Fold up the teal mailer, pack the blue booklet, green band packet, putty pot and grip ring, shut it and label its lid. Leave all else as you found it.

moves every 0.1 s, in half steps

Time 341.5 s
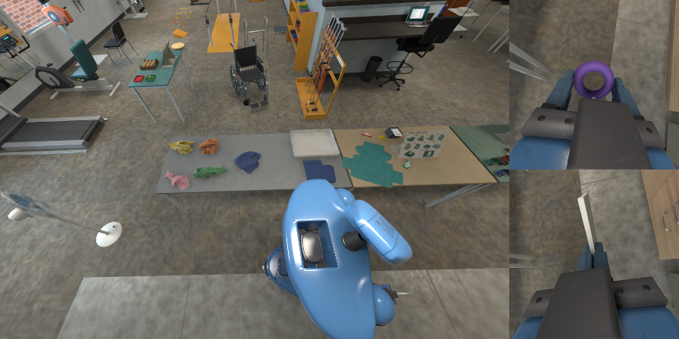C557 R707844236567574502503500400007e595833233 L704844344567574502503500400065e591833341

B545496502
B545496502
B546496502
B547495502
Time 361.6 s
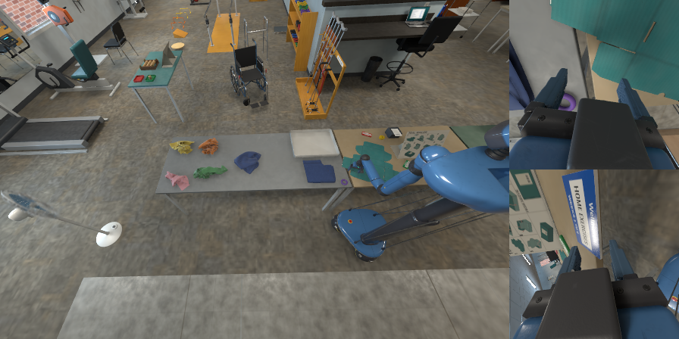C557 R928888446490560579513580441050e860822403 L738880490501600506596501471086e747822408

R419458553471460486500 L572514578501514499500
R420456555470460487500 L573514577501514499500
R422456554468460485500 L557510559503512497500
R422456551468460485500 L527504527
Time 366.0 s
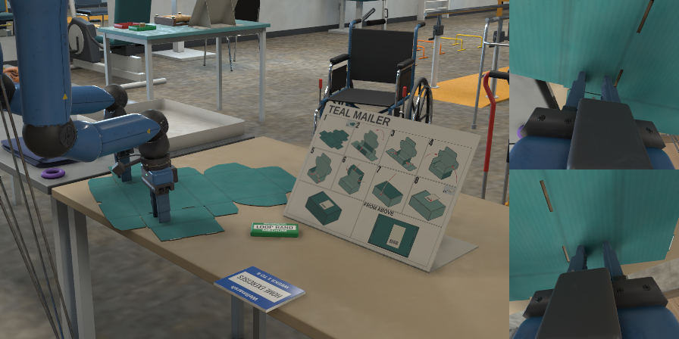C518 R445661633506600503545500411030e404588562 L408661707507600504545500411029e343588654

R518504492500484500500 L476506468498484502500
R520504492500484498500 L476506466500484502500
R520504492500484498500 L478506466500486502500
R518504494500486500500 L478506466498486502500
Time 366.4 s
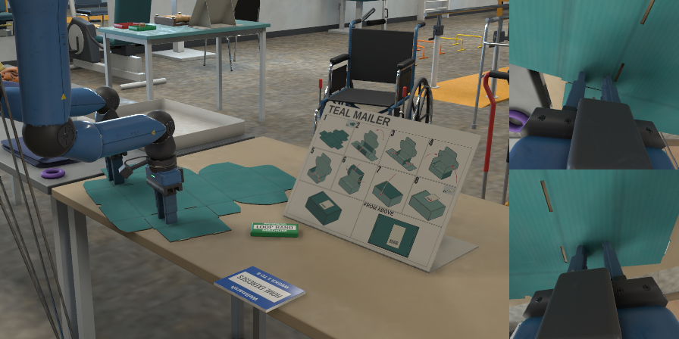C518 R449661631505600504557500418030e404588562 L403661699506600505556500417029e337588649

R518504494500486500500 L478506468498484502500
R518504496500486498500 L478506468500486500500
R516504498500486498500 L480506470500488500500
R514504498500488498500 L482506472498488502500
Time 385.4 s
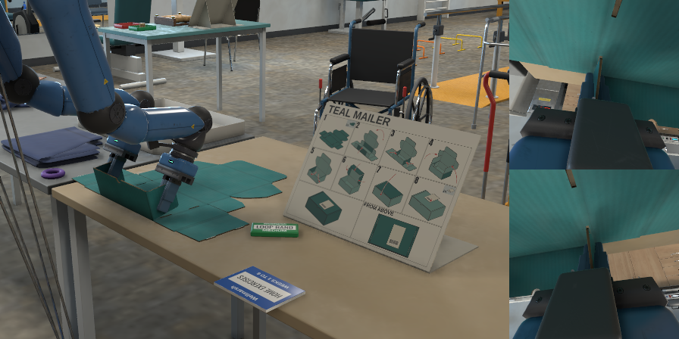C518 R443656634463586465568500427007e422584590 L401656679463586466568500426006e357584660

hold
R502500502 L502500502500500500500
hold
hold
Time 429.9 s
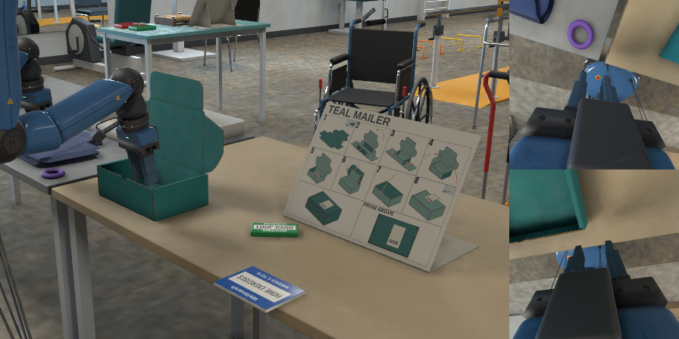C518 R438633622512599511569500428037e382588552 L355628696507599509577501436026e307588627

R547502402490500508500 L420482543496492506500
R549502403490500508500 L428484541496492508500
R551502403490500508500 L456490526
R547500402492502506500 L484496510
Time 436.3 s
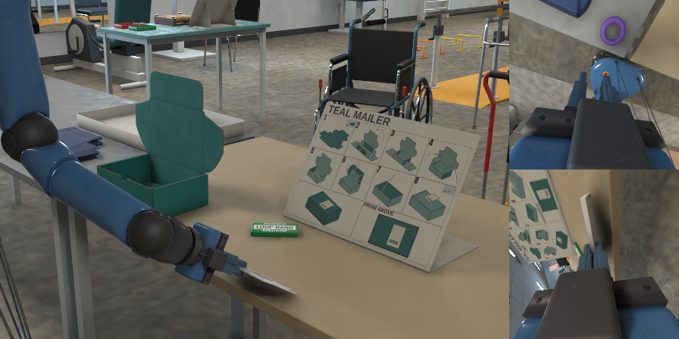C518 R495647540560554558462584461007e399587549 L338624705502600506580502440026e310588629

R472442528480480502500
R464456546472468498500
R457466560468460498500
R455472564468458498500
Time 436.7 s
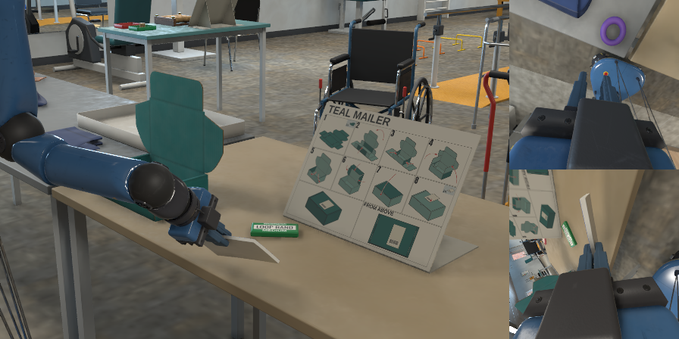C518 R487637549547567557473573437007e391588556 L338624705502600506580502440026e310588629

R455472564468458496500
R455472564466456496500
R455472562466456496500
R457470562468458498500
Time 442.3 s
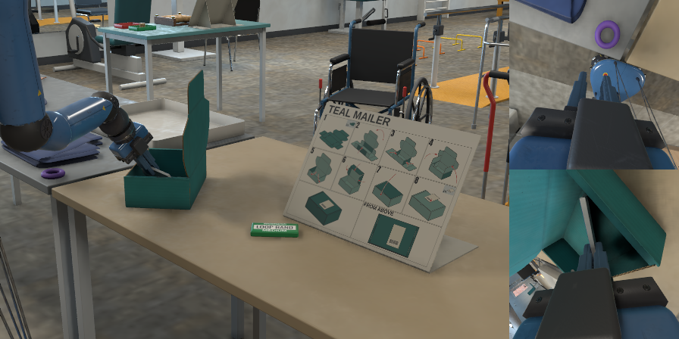C518 R435643670542582540441558444007e390588570 L341624705503600507578502438026e310588630

R488462490 L606512509500530494500
R488458488 L606512509500530494500
R482454484 L604510509502530494500
R478450480 L604510509502530492500
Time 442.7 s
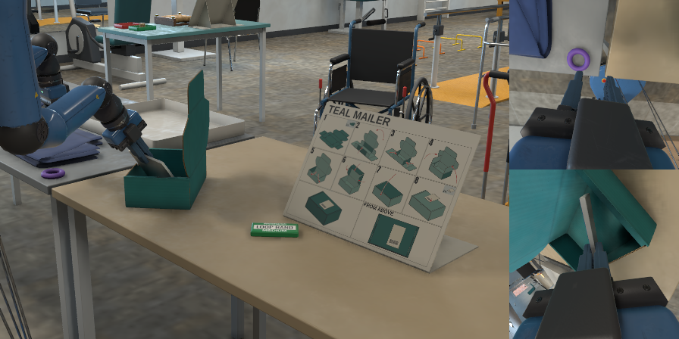C518 R431633666542582539440558444007e389588566 L367627708508599507560500420038e315588640

R478448474 L606510509502530492500
R478452464 L606510509502530494500
R481464446502500498500 L606510509502530494500
R483476428504500496500 L606510509502530494500
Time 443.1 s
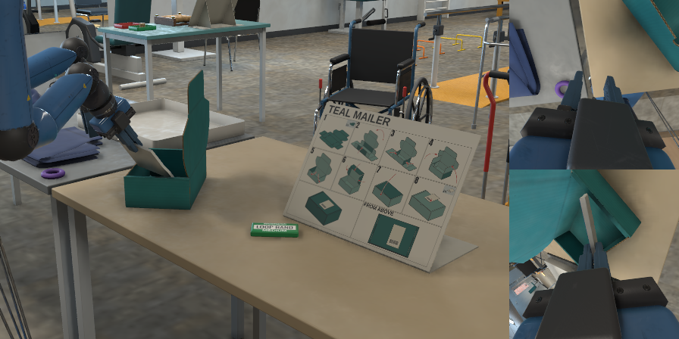C518 R427624659542581540441558444007e387588557 L387629709513599505543499410038e325587649

R485488412504500494500 L604510509502530492500
R485494402504500494500 L604510507502530492500
R485496398506500494500 L606510507502532494500
R487496400506502492500 L606510509502532494500
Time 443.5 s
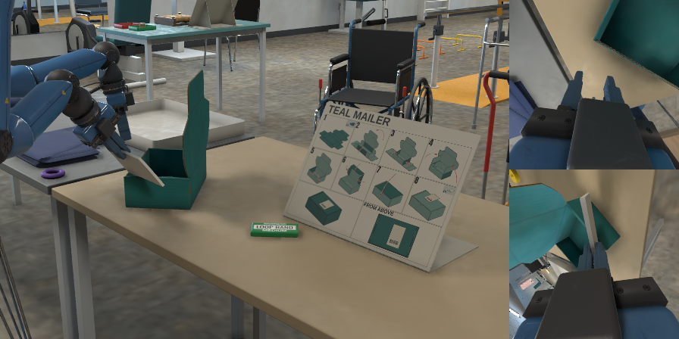C518 R423622635546577544444563447007e383585534 L413632711519598503518499402038e338582658

R487496400506502492500 L604510509502530494500
R489496408506500494500 L604510509502530494500
R493496444 L606508509502530492500
R498498482 L598508509500528492500
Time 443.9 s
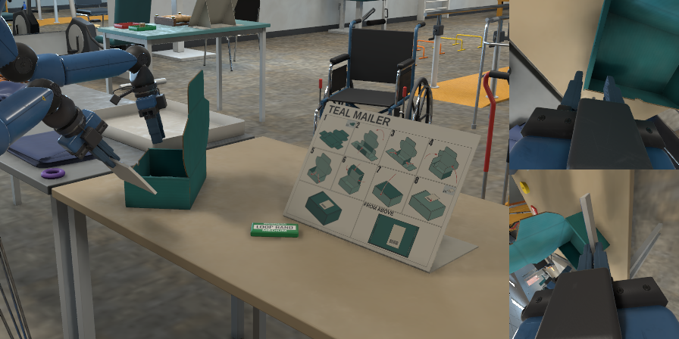C518 R421621619549574546446567449007e380577514 L435635713523597499496500400038e355572667

R500500500 L560504507500518496500
L520500504
hold
hold
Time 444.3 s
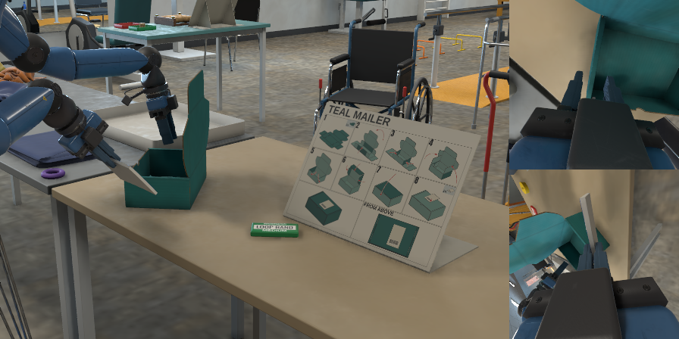C518 R421621620549574546446567449007e380577514 L441635714524597498491500400038e361567670

hold
hold
L502500500
R500500500
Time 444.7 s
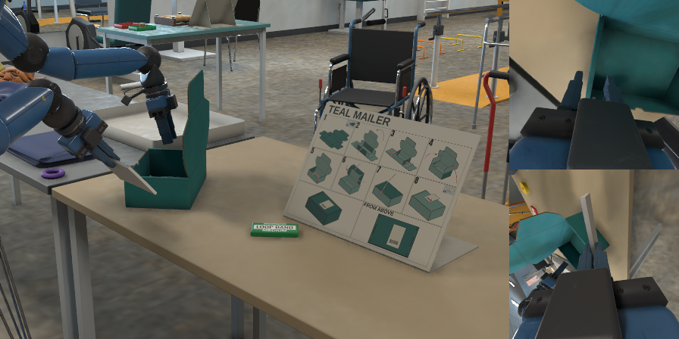C518 R421621620549574546446567449007e380577514 L441635714524597498491500400038e361567670

hold
hold
hold
L498524500
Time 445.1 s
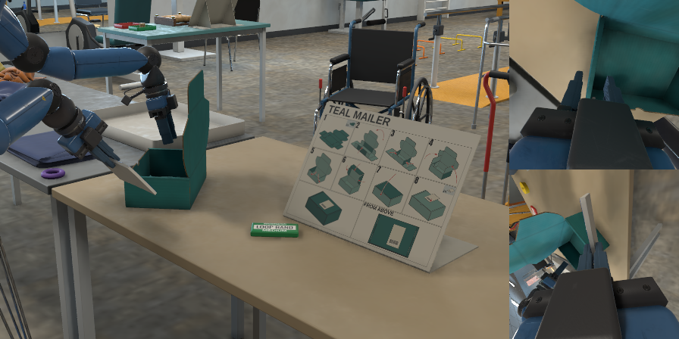C518 R420621619549574546446567449007e380577514 L441636714524597498491500400038e361567670

L498548502
L498554502
L500548504
L498544502
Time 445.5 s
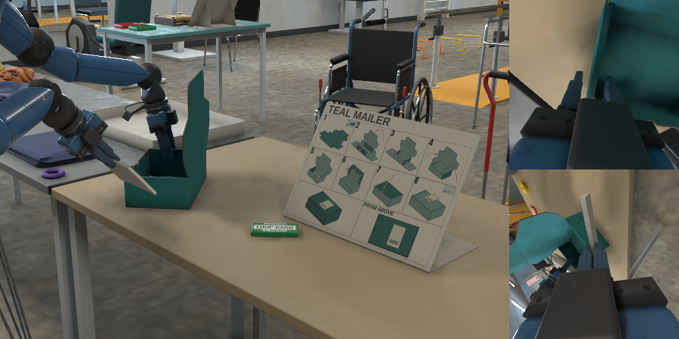C518 R421621619549574546446567449007e380577514 L440646714524597497491500400038e364564672

L498536500
L498520500
L500504500
hold
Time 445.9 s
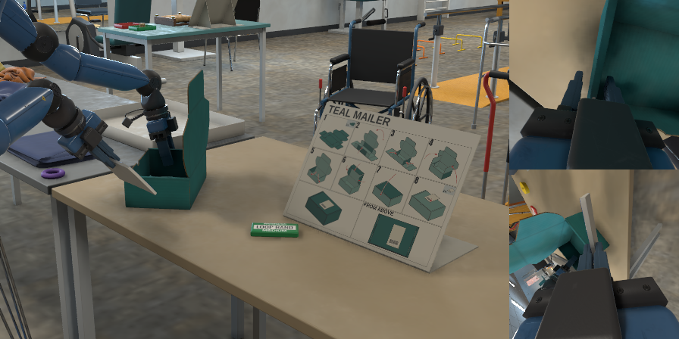C518 R421621619549574546446567449007e380577514 L440651714524597498491500400038e366561674

L500500500500502500500
L500500500
hold
L500500500500500500462
hold
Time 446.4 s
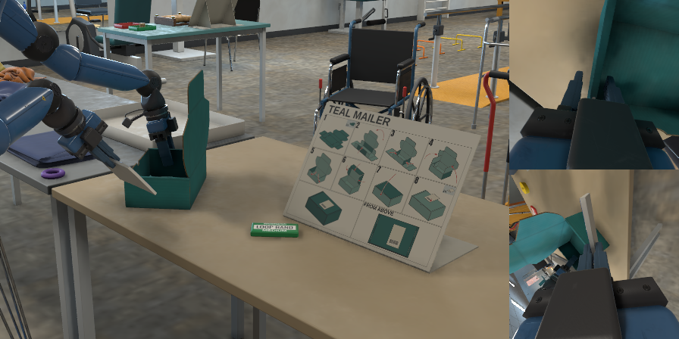C518 R421621619549574546446567449007e380577514 L440651714524597497490500400038e367561674

L500498500
hold
hold
hold
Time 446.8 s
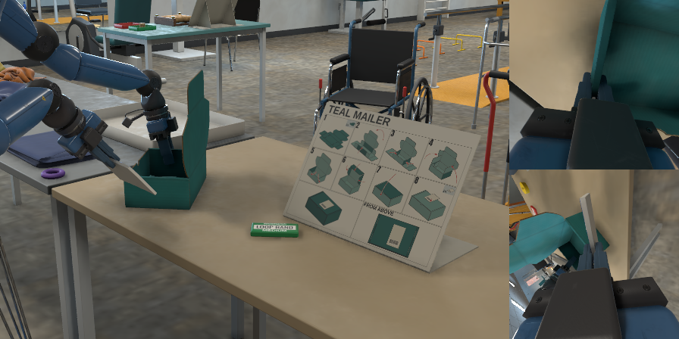C518 R421621619549574546446567449007e380577514 L440651714524597497490500400013e367561674

hold
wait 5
L498500498
L492500496500494500500
L482498494500488500500
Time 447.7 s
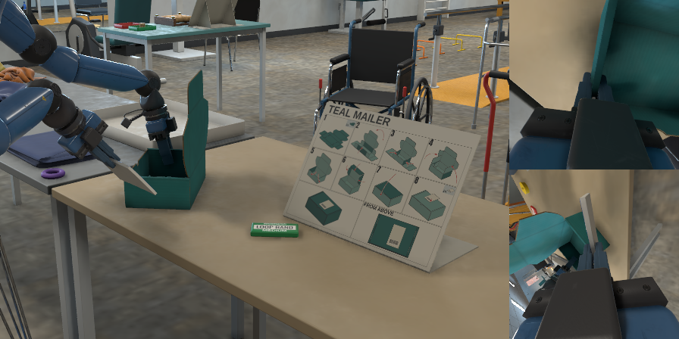C518 R421622620549574546446567449007e380577514 L439651714524597498493500400013e365562673

L472498490500482500500
L468498486500478500500
L464498482500476500500
L462498482500476500500
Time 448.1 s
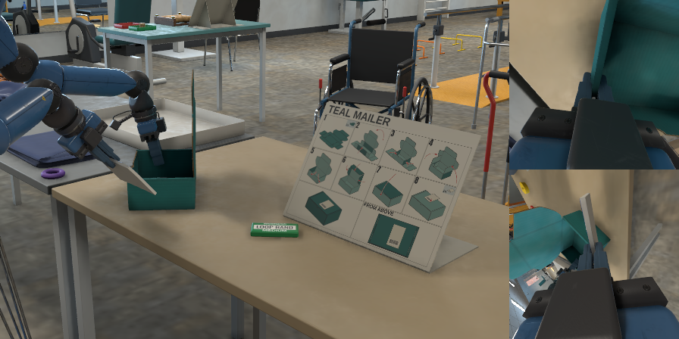C518 R421621619549574546446567449007e380577514 L432651711524597502510500401013e355572666

L462500480500476500500
L464500478500474500500
L464500476500474500500
L462500476500474500500
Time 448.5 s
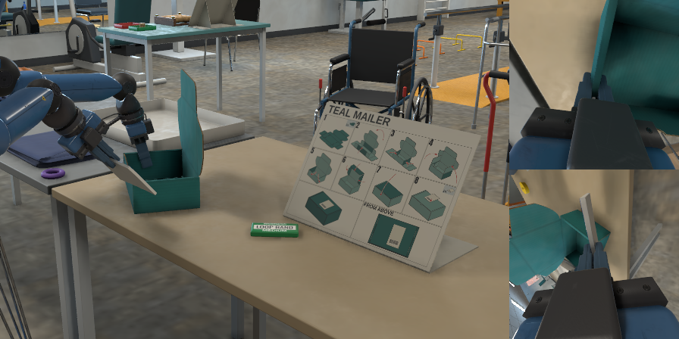C518 R421621619549574546446567449007e380577514 L424651706523597507529500404013e346579659

L462500476500474500500
L464500474500474500500
L466500472500476500500
L468500472500476500500
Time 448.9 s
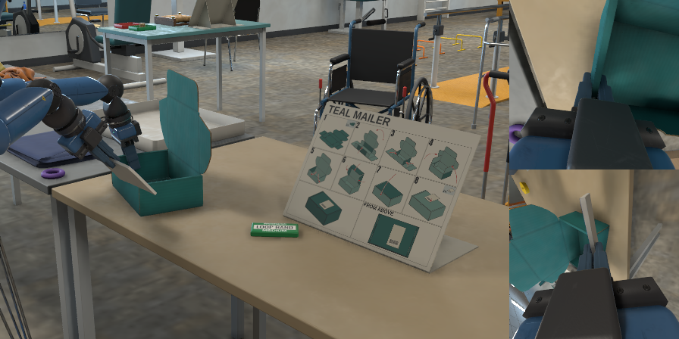C518 R421621619549574546446567449007e380577514 L416651700521597511547500412013e337584652

L468500472500476500500
L470500472500476500500
L472500474500478500500
L476500476500480500500
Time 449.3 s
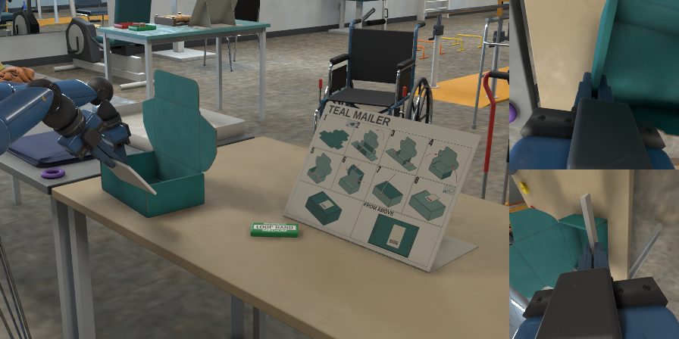C518 R421621619549574546446567449007e380577514 L409651694519597515562500422013e330586646

L480500480500484500500
L484500484500488500500
hold
L498500496
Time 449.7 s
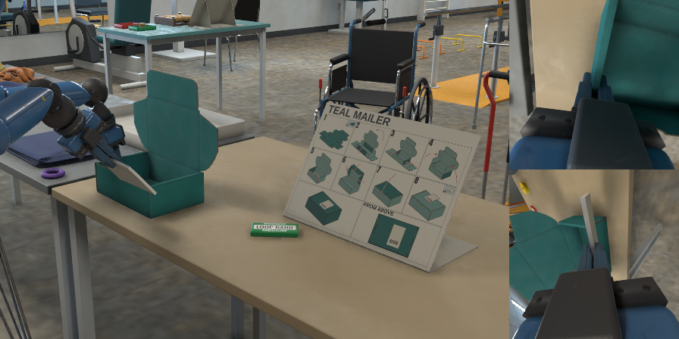C518 R421621619549574546446567449007e380577514 L407651691518597516568500427013e326587644

hold
hold
L500500500500500500540
L498500500502500500540
L500498500502500500540
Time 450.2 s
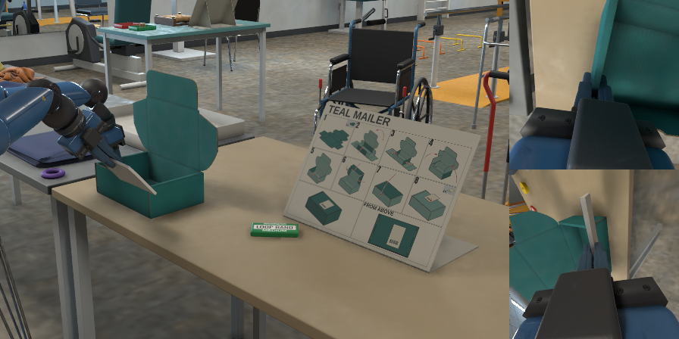C518 R421621619549574546446567449007e380577514 L407651691518597517568500427013e326587644

L500498500500500500540
L500498502500500500540
L500500500500500500540
L500500500500500500540
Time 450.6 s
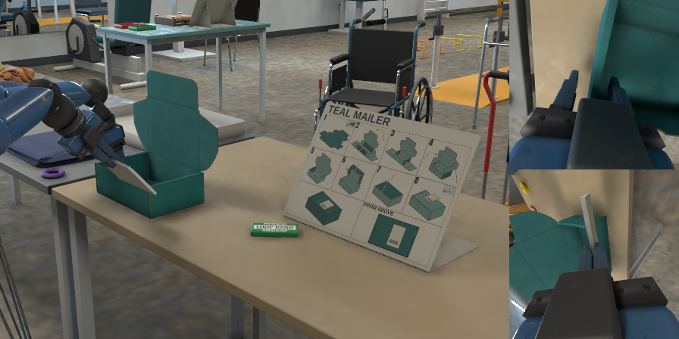C518 R421621619549574546446567449007e380577514 L407651691518597516568500427051e326587644

L500500500500500500536
hold
hold
hold
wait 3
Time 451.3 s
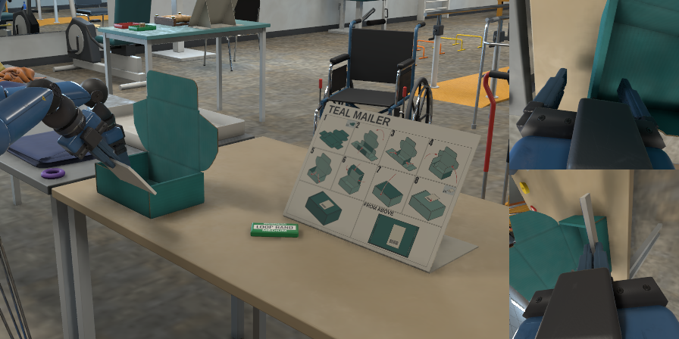C518 R421621619549574546446567449007e380577514 L407651691518597516568500427087e326587644

L500496500
L500482500
L500466500
L500452500
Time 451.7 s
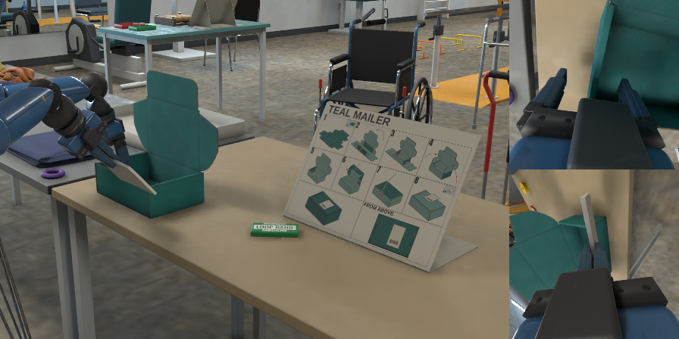C518 R421621619549574546446567449007e380577514 L407646691518597516568500427087e326587644

L498442500
R500500504 L494436502
R500500512 L486442506498500502500
R500500536 L456474520496500506500
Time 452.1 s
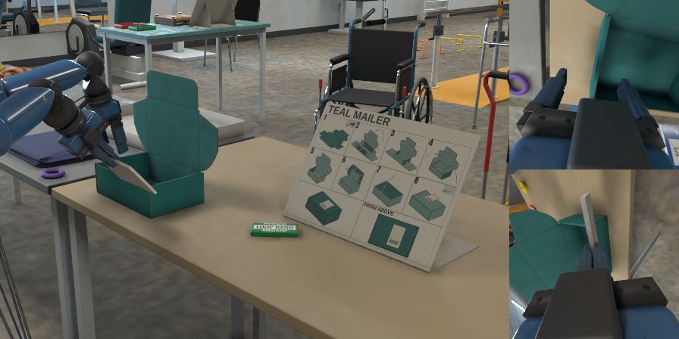C518 R421622621549574546446567449007e381577515 L404633692517597516568500427087e325587644

R497500560 L428506535494500508500
R497500582 L412526543492500510500
R497500596 L406532545490500510500
R497500604 L404532545492500510500
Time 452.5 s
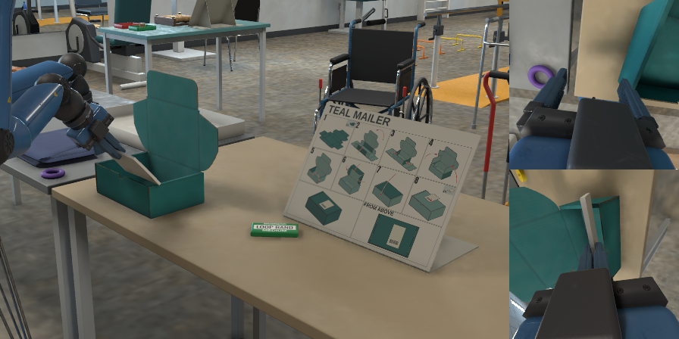C518 R420622640549574545446567449007e384584531 L385639701511599509568499427087e320588643

R497498604 L404530543492500510500
R497498602 L406530541492500510500
R497500594 L406530543492500510500
R497500558 L404530543492500512500
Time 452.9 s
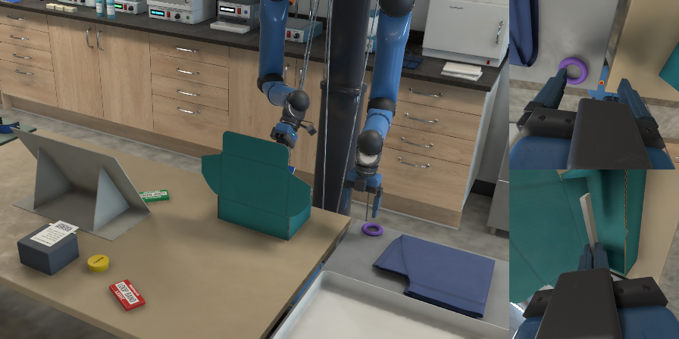C527 R524713674468574441535567566007e520679787 L593736646497600497412499548087e615679726

R508498484 L597528490509500493500
L559516495504500495500
L520504498501498496500
L502498501
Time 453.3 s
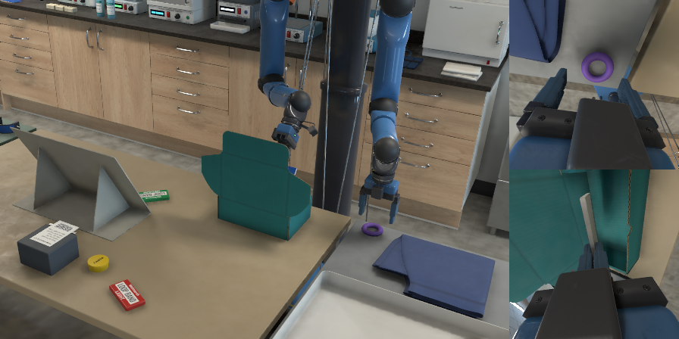C527 R524713674469574441535567566007e521679785 L604739645500600500412500547087e616679724

L498498499
R497502497 L498502499
R490518481504500499500 L498514499
R480536465508500496500 L497524503
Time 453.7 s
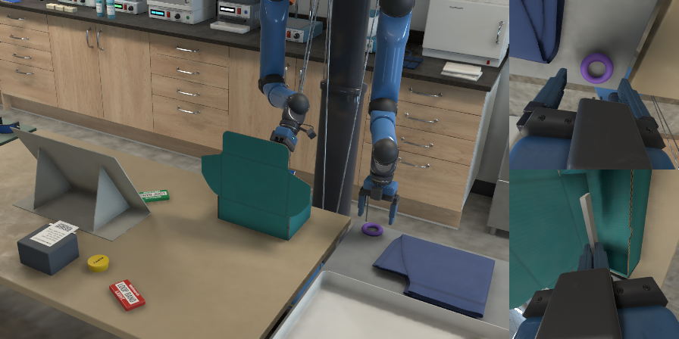C527 R523715672469575442535566567007e521679783 L603740645500600500412500547087e616679724

R475542457508500494500 L496528505
R475542457508500494500 L496528505
R475540462508500494500 L496526505
R480540467508500496500 L497522503
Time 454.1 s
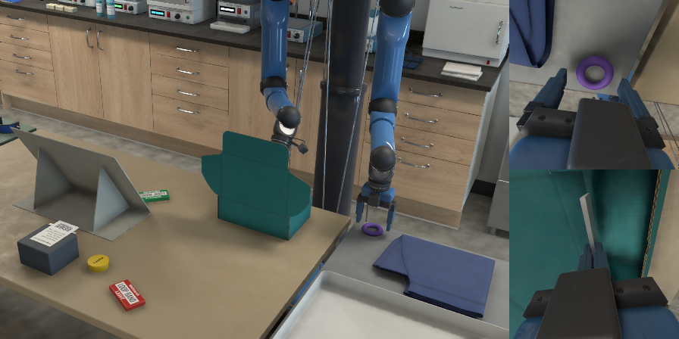C527 R517725662472581448538559571007e523679773 L602747646500600500412500547087e616679724

R485538476 L497520501
R490536481503500499500 L499518502
R493534489 L499516502
R496532492 L499516502
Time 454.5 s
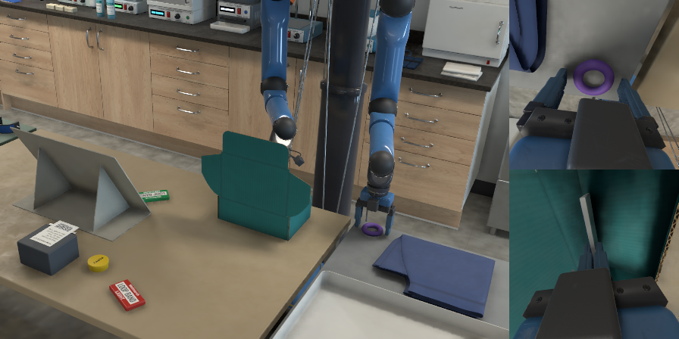C527 R515734658473582450538557572007e523678767 L602752646500600500412500547087e615679724

R497520497
L500502500
hold
hold
R500500500500500500540 L500500500500500500460
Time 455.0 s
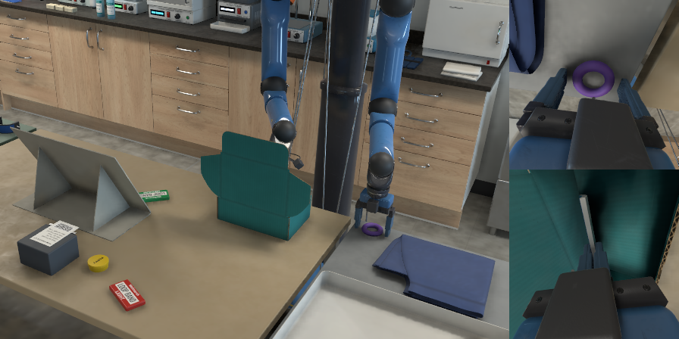C527 R515735658473582449538558572007e523678767 L602752646500600500412500547087e615679724

R500500500500500500540 L500500500500500500460
R500502500501500498540 L500500500500500500460
R500500500501500498538 L500498500500500500460
R500498500 L500498500500500500460
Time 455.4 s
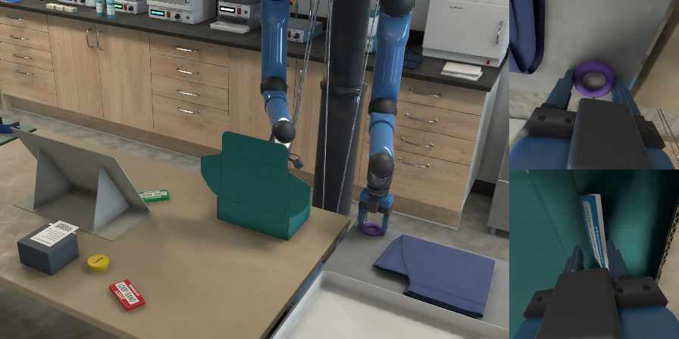C527 R515735658473582449539557572047e523678767 L602752646500600500412500547065e615679724

L502500501500500500490
R500504500504500499500 L502496501500500500490
R501522503520500492500 L499476502500500500490
R504542506534500482500 L500454500
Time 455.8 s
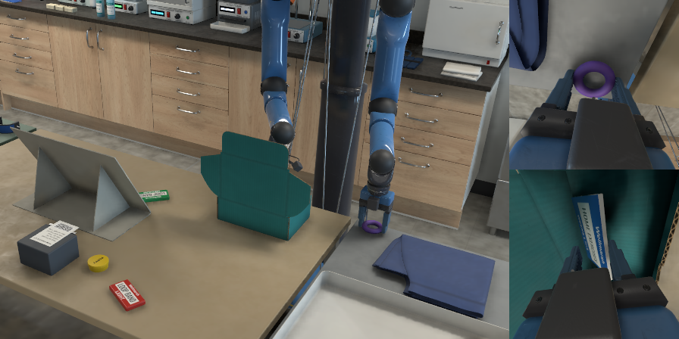C527 R515739658477588458541548578047e523677764 L602749646500600500412500547065e615679724

R507548515540500478500 L502438501
R513544524540500478500 L504428506500498500500
R518526534529500483500 L514426520497492501500
R520504539521500488500 L527426533496488501500
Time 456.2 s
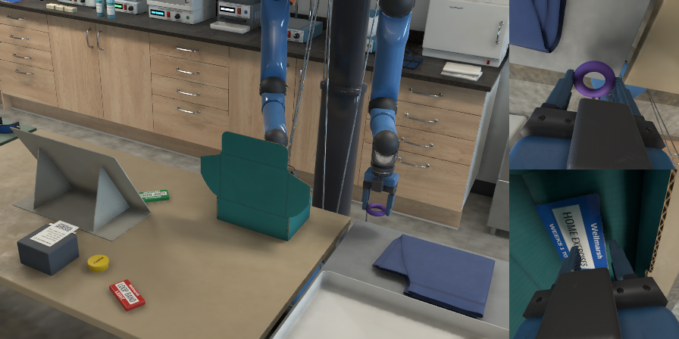C527 R517747663489597480546523586050e522674754 L604735648500600499410500545065e616679728

R516470531 L532426541496486501500
R509436518 L536428547496484501500
R499420510497498501500 L536430547496484501500
R489418507497496503500 L534434542496486501500
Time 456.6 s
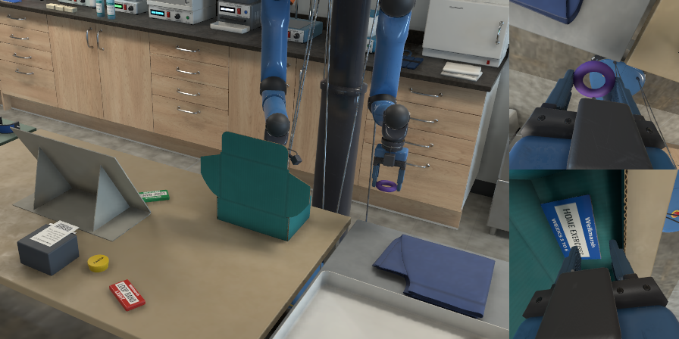C527 R519733668491598483545520587050e522676757 L612717659499600494406501533065e617679738

R464438513501492504500 L520460526498490499500
R436462520503486503500 L507488509
R415484525505482504500
R403496529507480505500
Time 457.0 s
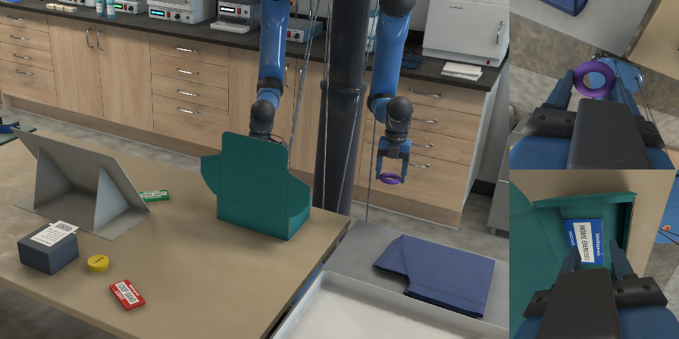C527 R504726673491598484534518592050e520677761 L614714661500600493405502530065e617679741

R398500532507478505500
R397500533506478506500
R399498534508478507500
R399498532508478507500
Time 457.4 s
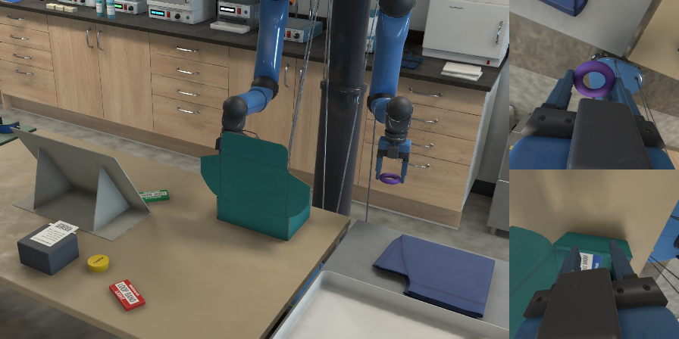C527 R482726680489599488517514597050e515677762 L614714661500600493405502530065e617679741

R398500532506478506500
R396502531507478505500
R396502529507478505500
R400506526506478506500
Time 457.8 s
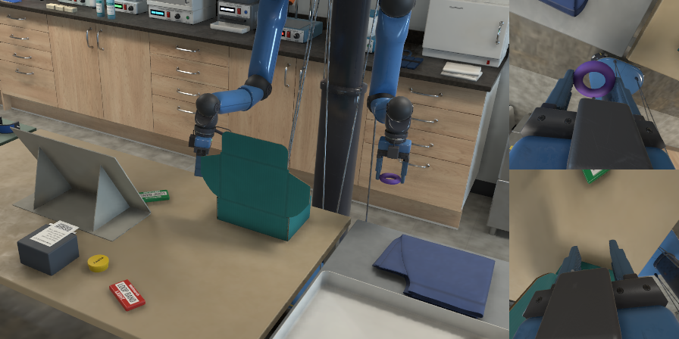C527 R459726687488599490500510600050e509676761 L614714661500600493405502530065e617679741

R400516520508478507500
R400526511508478507500 L500498500
R401532505506478506500
R400538501506476506500
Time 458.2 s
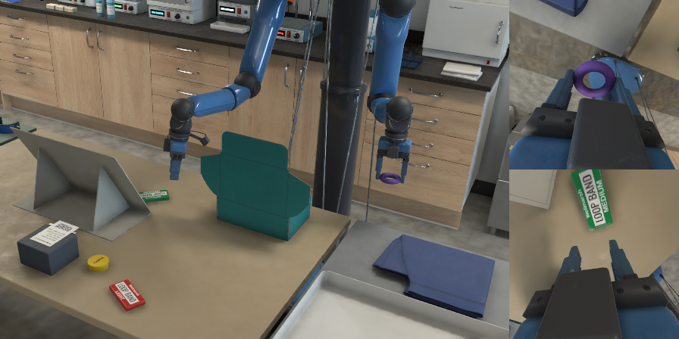C527 R437733689486599493483504598050e499672755 L614714661500600493405502530065e617679741

R401540499507476505500
R409536500507480505500
R445520500502488505500
hold
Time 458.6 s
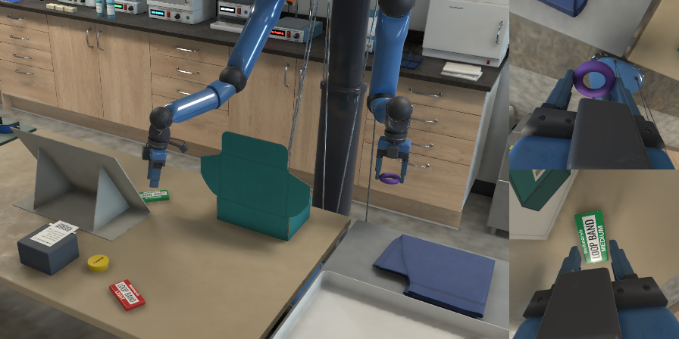C527 R422739689484599495471500596050e487665748 L614714660500600493405502530065e617679741

hold
R503498499
hold
hold
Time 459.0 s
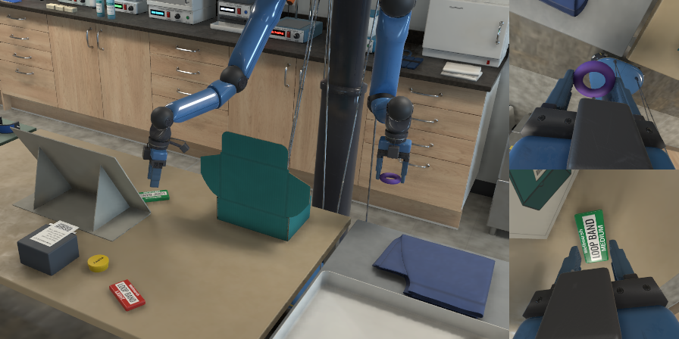C527 R422739689483598495471500596050e487665748 L614714661500600493405502530065e617679741

hold
hold
hold
R501500498
